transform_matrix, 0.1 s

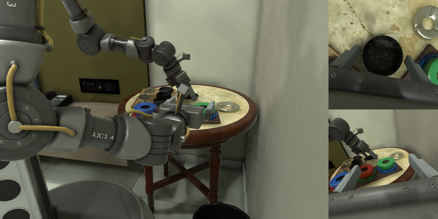R 395 -105 270, 72 69 0, 69 -72 0, 110. L 534 174 189, 49 0 -87, 0 -100 0, 104. Base. Camera 56 -697 532, 36 85 -38, 91 -40 -4
right matrix: 0.004 0.690 0.723 0.395 0.000 -0.723 0.690 -0.105 1.000 -0.003 -0.003 0.270; gripper: 0.110
left matrix: 0.869 -0.001 0.494 0.534 0.000 -1.000 -0.001 0.174 0.494 0.001 -0.869 0.189; gripper: 0.104
base: 0.000 0.000 0.000

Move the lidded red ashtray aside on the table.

right matrix: 0.003 0.690 0.723 0.395 0.000 -0.723 0.690 -0.105 1.000 -0.002 -0.002 0.270
left matrix: 0.869 -0.018 0.494 0.529 -0.016 -1.000 -0.010 0.169 0.494 0.001 -0.869 0.227; gripper: 0.100
